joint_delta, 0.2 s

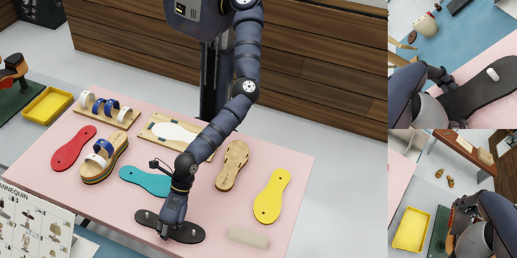R joints 3 110 11 116 95 -61 32, 469 -391 1204, 0 0 -100, 100 0 0, 96, tips 15 -12 123, 21 106 124, 4 106 125, -13 107 122, -28 104 102. L joints 59 33 -64 41 49 -41 30, 724 391 835, 1 0 -100, -97 -25 -1, 50, tips 15 -14 124, 24 -77 125, 6 -80 125, -10 -42 56, -22 -42 51. Torso joints 756. Base. Camera 1164 813 1919, -55 -41 -73, -60 80 1

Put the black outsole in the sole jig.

R506497497502499497500500 L509535506570494459515484t500476496i499508499m500512498r500500500l501500500 B500500500
